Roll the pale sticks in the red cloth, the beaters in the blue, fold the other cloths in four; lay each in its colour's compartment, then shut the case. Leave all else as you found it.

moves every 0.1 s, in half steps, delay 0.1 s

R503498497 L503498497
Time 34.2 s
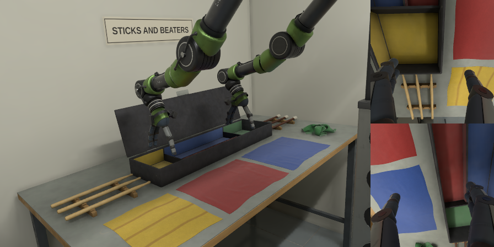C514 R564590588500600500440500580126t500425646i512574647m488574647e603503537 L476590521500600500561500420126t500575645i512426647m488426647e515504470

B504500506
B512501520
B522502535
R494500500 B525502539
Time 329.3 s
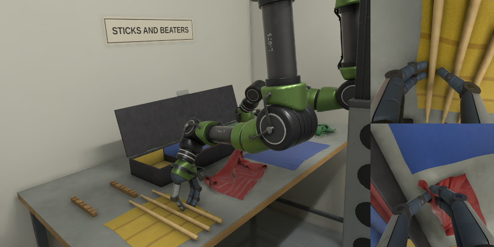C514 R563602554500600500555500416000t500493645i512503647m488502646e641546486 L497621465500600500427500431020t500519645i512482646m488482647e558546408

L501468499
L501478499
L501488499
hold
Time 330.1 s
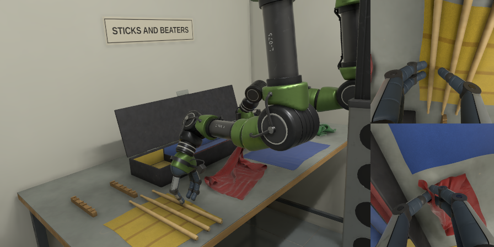C514 R563602554500600500555500416000t500493645i512503647m488502646e641546486 L497614466500600500425500434027t500523645i512479646m488478647e559546407

L518456535500534500500
L522462540500540500500
L522474540500542500500
L523486538500542500500
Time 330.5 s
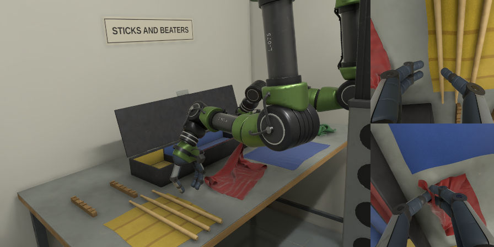C514 R563602554500600500555500416000t500493645i512503647m488502646e641546486 L500608472500600499412500452034t500526645i512475646m488475647e558546406

L522492540503542500500
L523496538503542500500
L523496538501544499500
L525496537500542500500
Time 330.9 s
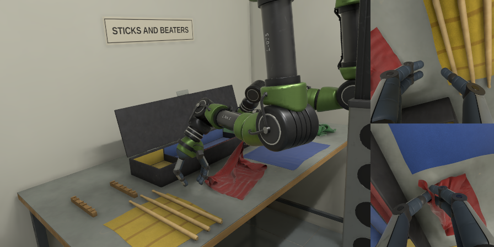C514 R563602554500600500555500416000t500493645i512503647m488502646e641546486 L504607479500600500403500476034t500526645i512475646m488475647e557546405

L522496537500542500500
L522496537500542500500
L522496537501542499500
L523496538501542499500
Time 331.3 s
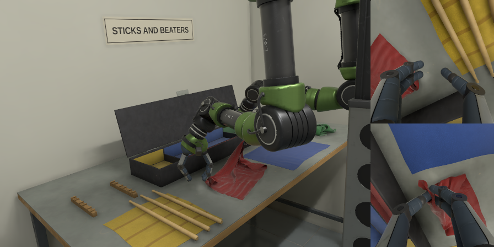C514 R563602554500600500555500416000t500493645i512503647m488502646e641546486 L508606486500600499400500501034t500526645i512475646m488475647e556546406

L523496538503542500500
L523496538501544501500
L523496535501544501500
L523496535500542500500
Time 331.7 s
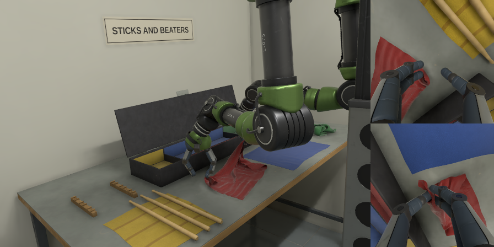C514 R563602554500600500555500416000t500493645i512503647m488502646e641546486 L511606492500600500403500523034t500526645i512475646m488475647e555546406

L522496537501542499500
L522496537501542499500
L522496537501542499500
L519496531500534500500
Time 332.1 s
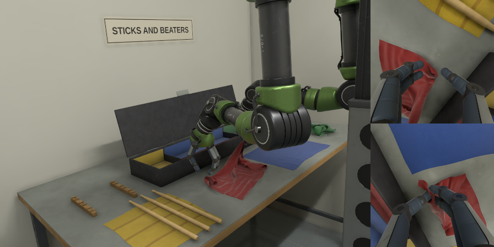C514 R563602554500600500555500416000t500493645i512503647m488502646e641546486 L515606499500600500413500549034t500526645i512475646m488475647e554546408

L516496524500526500500
L509496513500516500500
hold
hold
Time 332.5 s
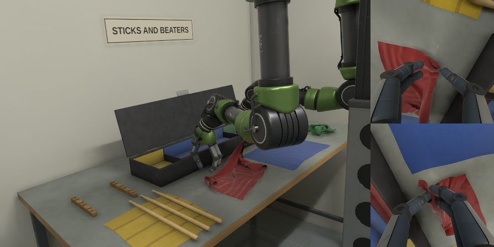C514 R564602554500600500555500416000t500493645i512503647m488502646e641546486 L517605503500600499420500560034t500526645i512475646m488475647e553546409

L501500499
hold
L503500497
R500502503 L507500493t500497499i500503499m500503499
R499506508500498500500 L515500487500502500500t500499500i500501500m500502500
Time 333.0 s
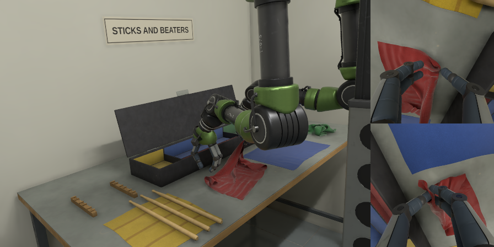C514 R563602554500600500555500416000t500493645i512503647m488502646e641546486 L517605503500600500420500560034t500526645i512475646m488475647e553546409

R498512515 L525504477t500496499i500503499m500503499
R499516520500496500500 L534506472500504500500t500492498i500506499m500506499
R497520524 L539506468t500499500i500501500m500501500
R496520525500496500500 L539506468501504499500t500503501i500498501m500498501
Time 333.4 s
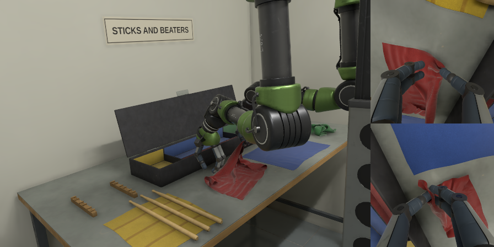C514 R563604557500600500556500417000t500493645i512503647m488502646e639546488 L521606499500600500421500561024t500520644i512479645m488479646e554546404

R494520524 L537508467t500505502
R496520522 L537510470500504500500
R497522518500498500500 L537512470
R496524514 L534514469
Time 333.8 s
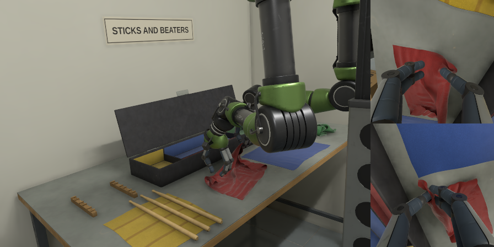C514 R562608562500600500557500418000t500493645i512503647m488502646e636547490 L528608494500600500422500562031t500525645i512477647m488477647e554544397

R496524511 L533516471
R497524508 L530518471
R497526508501500501500 L531518472501502499500
R497526508 L531518472
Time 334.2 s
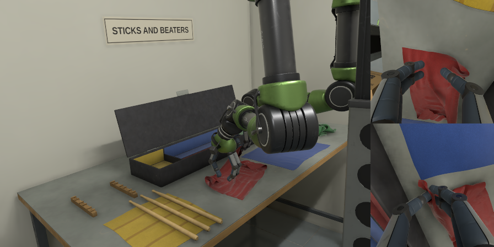C514 R561612563500600500558499418000t500493645i512503647m488502646e635547491 L532610490500600500422500563031t500525646i512477647m488477647e553544394

R497526508 L531516472
R497524508t500528482 L530516473500502500500
R497520508 L526514475
R498516504 L521512481
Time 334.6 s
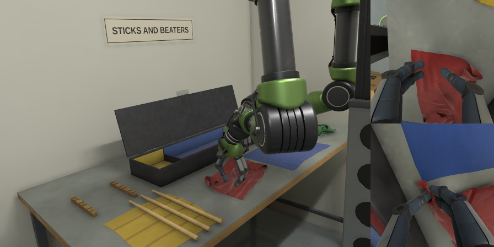C514 R560617565500600500558500418000t500493645i512503647m488502646e633547493 L538614485500600500423500564031t500525646i512477647m488477647e550542388

R500508503 L513506488
hold
hold
hold
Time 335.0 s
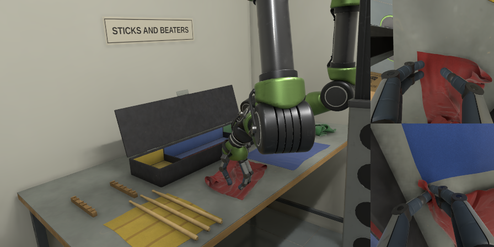C514 R560618566500600500558500418000t500493645i512503647m488502646e632547493 L540615483500600500423500564031t500525646i512477647m488477647e549542387

Ri500476486
Rt500518488i500486491m500488492
Rt500499497i500506498m500506498
Rt500485500i500518499m500519500
Rt500482501i500521500m500522501
Rt500483502i500518501
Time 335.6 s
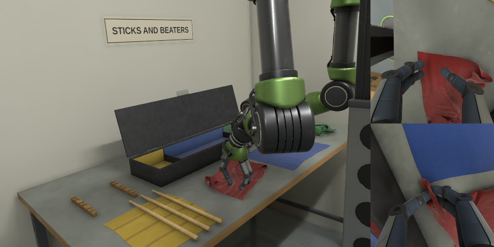C514 R560618566500600500558500418016t500482645i512515646m488516646e632547493 L540615483500600500423500564031t500525646i512477647m488477647e549542387

Rt500493501i500509501m500508501
Ri500503501
hold
Ri500499500
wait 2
R501486499
R503476497
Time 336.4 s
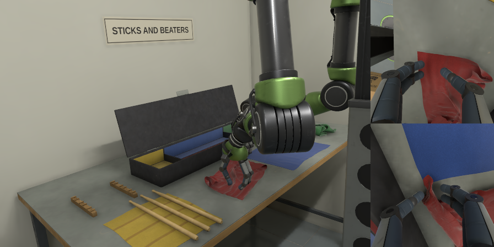C514 R560618566500600500558500418032t500475645i512524647m488524647e632547493 L540615483500600500423500564031t500525646i512477647m488477647e549542387

R502466496
R503466495
hold
R503488497
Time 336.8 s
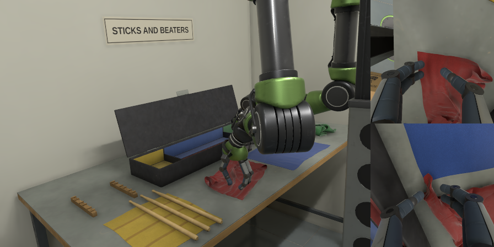C514 R560614566500600500558500418032t500475645i512524647m488524647e633547493 L540615483500600500423500564031t500525646i512477647m488477647e549542387

hold
hold
R505492490500496500500
R508484479500492500500
R515472463500486500500
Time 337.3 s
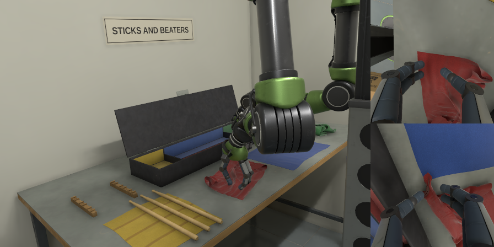C514 R561612565500600500558500419032t500475645i512524647m488524647e634547491 L540615483500600500423500564031t500525646i512477647m488477647e549542387

R520466450500482500500
R526468442500480500500
R525476438500482500500
R525488438500486500500
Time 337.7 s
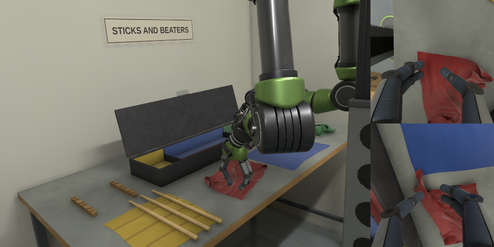C514 R564607557500600500566500425032t500475645i512524647m488524647e641546485 L540615483500600500423500564031t500525646i512477647m488477647e549542387

R525498441500490500500
R525504443500492500500
R526506445499492499500
R525506443499492501500
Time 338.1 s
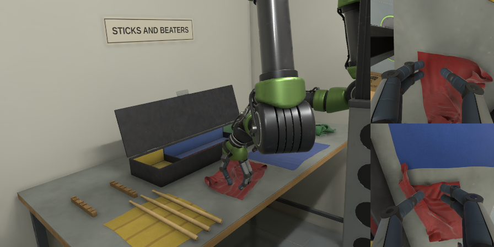C514 R568606547500600501571501430032t500475645i512524647m488524647e649544480 L540615483500600500423500564031t500525646i512477647m488477647e549542387

R523506445499492501500
R521506452
R515506463500496500500
R510502478
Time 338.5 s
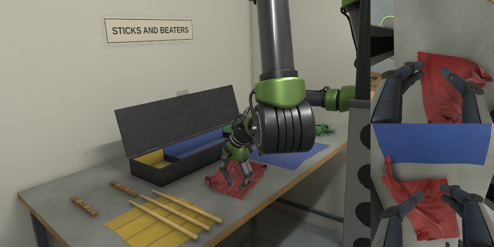C514 R572607539500600500574500432032t500475645i512524647m488524647e655542477 L540615483500600500423500564031t500525646i512477647m488477647e549542387

hold
hold
hold
hold
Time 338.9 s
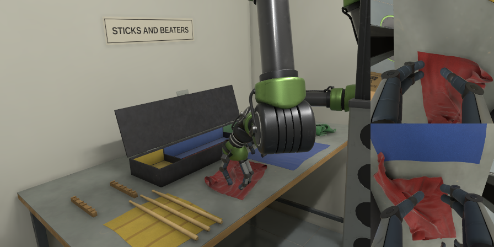C514 R573608536500600500574500433032t500475645i512524647m488524647e657542477 L540615483500600500423500564031t500525646i512477647m488477647e549542387

hold
R500502500500506500500
R497502500501514499500 L501502499
R494502502503526497500 L501506499
R490502504506534498500 L500508497
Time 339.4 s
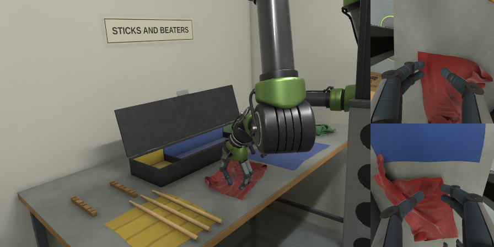C514 R572608536501600501570500428032t500475645i512524647m488524647e657542478 L540615483500600500423500564031t500525646i512477647m488477647e549542387

R488502505507540499500 L500508497
R488502505507542499500 L500508497
R490504504507542499500 L502508496
R490504506507542499500 L503508497
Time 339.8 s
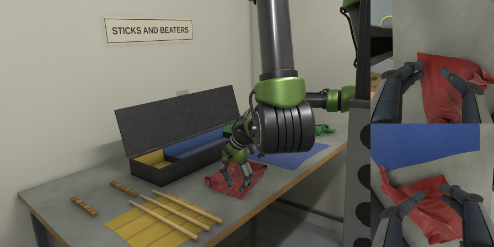C514 R571609537502600504553502415032t500475645i512524647m488524647e656543481 L540616483500600500423500564031t500525646i512477647m488477647e549542387

R488502505509542498500 L503506497
R490502506507542496500 L501506499
R488502505506542498500 L500506497
R490504504506542498500 L500508497
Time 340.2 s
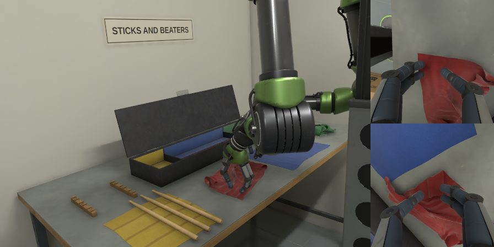C514 R569609538505600508527506404032t500475645i512524647m488524647e651545487 L540618482500600500423500564031t500525646i512477647m488477647e549542387

R488502505507542499500 L500508497
R490502504509542498500 L501506499
R490502506507542499500 L501506499
R491504505506542498500
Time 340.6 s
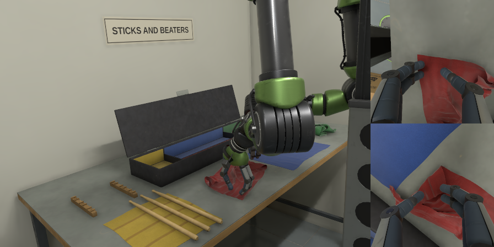C514 R567610539507599510506510401032t500475645i512524647m488524647e646546489 L540619482500600500423500564031t500525646i512477647m488477647e549542387

R491504505506542498500 L501504499
R490502504506542498500 L500504500
R491504502509542498500 L500506500
R494506500509542498500
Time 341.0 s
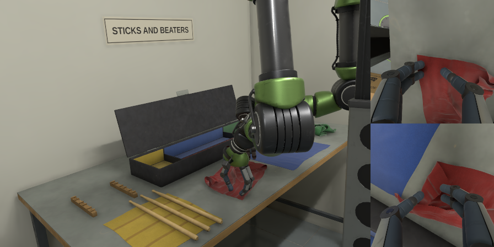C514 R565610540511599511481513403032t500475645i512524647m488524647e639547492 L540620482500600500423500564031t500525646i512477647m488477647e549542388

R499508499511540498500 L501504499
R503510495514540498500 L501504499
R505510493514540498500 L501506499
R505510490514540498500
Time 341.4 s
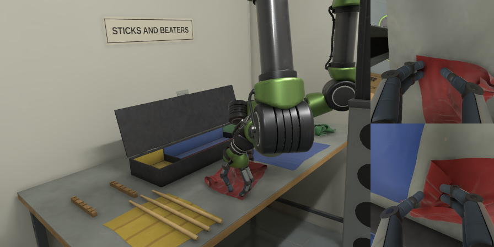C514 R565612540515598516458521411032t500475645i512524647m488524647e632547494 L540621482500600500423500564031t500525646i512477647m488477647e549542388

R505510490514540498500 L501504499
R505512493514538498500 L501504499
R505510493511532498500
R503506495509526498500 L501504499
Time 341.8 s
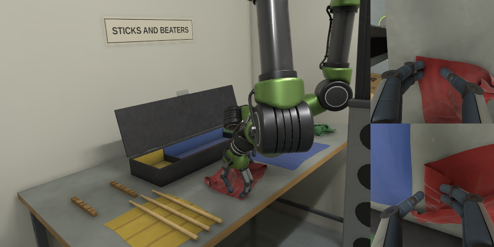C514 R566614539521596520438529427032t500475645i512524647m488524647e625547495 L540622482500600500423500564031t500525646i512477647m488476647e549542388

R504504496506516498500
hold
R501500499
hold
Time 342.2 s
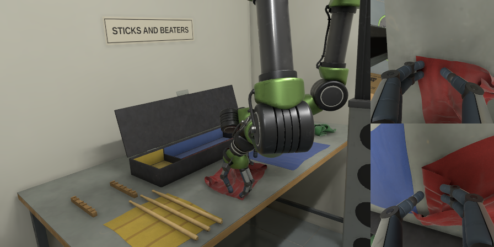C514 R566615538523595521433531433032t500475645i512524647m488524647e623546496 L540622482500600500423500564031t500525645i512476647m488476647e549542388

hold
Lt500495500i500505500m500505500
hold
Lt500495500
Lt500495500i500505500m500505500
Lt500495500i500505500m500505500
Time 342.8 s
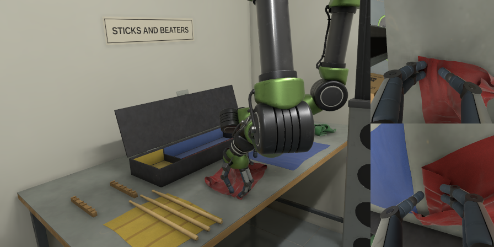C514 R566615538523595521433531433032t500475645i512524647m488524647e623547496 L540622482500600500423500564023t500520645i512481646m488481646e549542388

hold
Lt500496500i500505500m500505500
Lt500496500i500504500m500504500
Lt500496500i500504500m500504500
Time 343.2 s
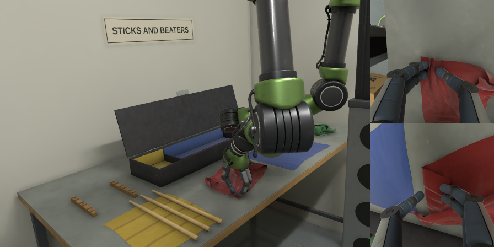C514 R566615538523595521433531432032t500475645i512524647m488524647e623547496 L540622482500600500423500564013t500515645i512486646m488485646e549542388

Lt500496500i500504500m500504500
Lt500496500i500504500m500504500
Lt500496500i500504500m500504500
L501502499t500496500i500504500m500504500
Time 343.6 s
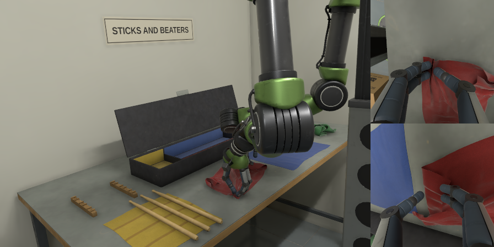C514 R566615538523595521433531432032t500475645i512524647m488524647e623547496 L540622482500600500423500564003t500511645i512490646m488490646e549542388

Li500504500m500504500
Lt500496500i500504500m500504500
Li500504500m500504500
Lt500496500i500505500m500505500
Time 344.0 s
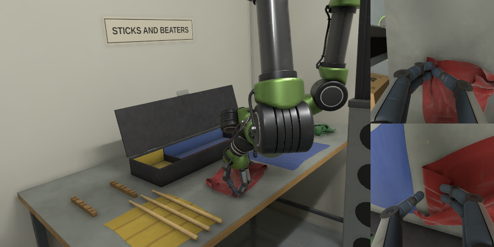C514 R566615538523595521433531432032t500475645i512524647m488524647e623547496 L540621482500600500423500564000t500507646i512495647m488494647e549542388

Lt500501500i500505500m500506500
Lt500494498i500505498m500505498
Lt500482491i500514493m500514493
Lt500472483i500521488m500520488
Lt500471481i500523487m500522487
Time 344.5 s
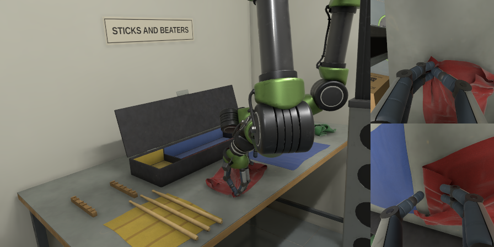C514 R566615538523595521433531432032t500475645i512524647m488524647e623547496 L540621482500600500423500564000t500506646i512496647m488498646e549542388

hold
Lm500520488
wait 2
R500502500 Lm500518489
R500504500 L501500499
R500508500 L501498499
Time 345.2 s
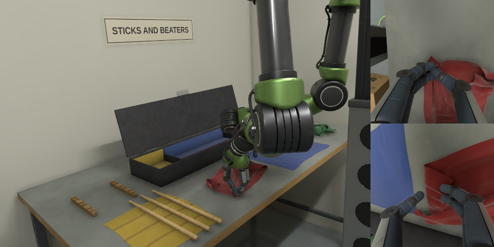C514 R566615538523595521433531432032t500475645i512524647m488524647e623546496 L540622482500600500423500564000t500505645i512497647m488500645e549542388

R501512499 L501496499
R501514499 L501496499
R501514499 L501494499t500474483
R501512499 L501492499
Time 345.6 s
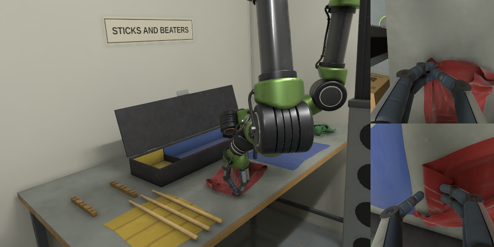C514 R566617538523595521433531433032t500475645i512524647m488524647e622546496 L540621482500600500423500564000t500504644i512497647m488501645e549542388

R501512499 L501492499
R503510500 L501494499
R501508499 L501496499
hold
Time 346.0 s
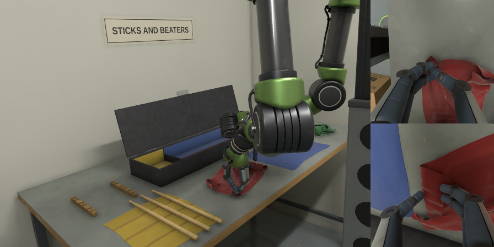C514 R566619538523595521433531432032t500475645i512524647m488524647e622546496 L540620482500600500423500564000t500504644i512497647m488501645e549542388

R501502499 L501498499
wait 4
R503500500
hold
hold
L501498499t500478486i500518489m500513492
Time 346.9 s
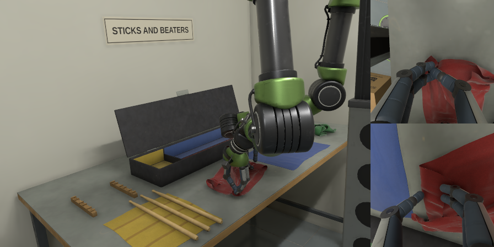C514 R566620538523595521433531432032t500475645i512524647m488524647e622546496 L540620482500600500423500564000t500504644i512497647m488501645e549542388

Lt500497495i500501496m500496498
Rm500499500 L500496500t500519501i500486499m500477502
L499494501t500527502i500480500m500472502
Lt500529503i500472502
L500494503t500515501i500482501m500485501
